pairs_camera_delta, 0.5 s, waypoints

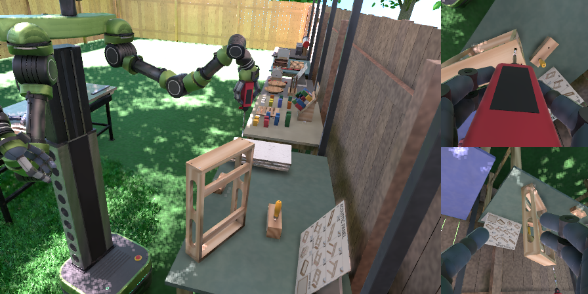R -515 75 873, 49 67 55, -39 -40 83, 55, tips 0 -37 145, 12 35 146, -12 36 147. L 112 -205 1285, -7 89 46, 93 -11 36, 35, tips 0 25 144, 12 -27 146, -12 -27 146. Base. Camera 1867, 6 -89 -46

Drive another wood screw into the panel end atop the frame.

R: position x=+0 y=+0 z=+0 grip=+1 thumb thumb_x=+0 thumb_y=+0 thumb_z=-1 index index_x=+0 index_y=+0 index_z=+0 middle middle_x=+0 middle_y=+0 middle_z=+0 | L: position x=-1 y=+6 z=+6 grip=-15 thumb thumb_x=+0 thumb_y=-41 thumb_z=-23 index index_x=+0 index_y=+35 index_z=-14 middle middle_x=+0 middle_y=+35 middle_z=-14 | base forward=+0 left=+0 turn_left=+0.0
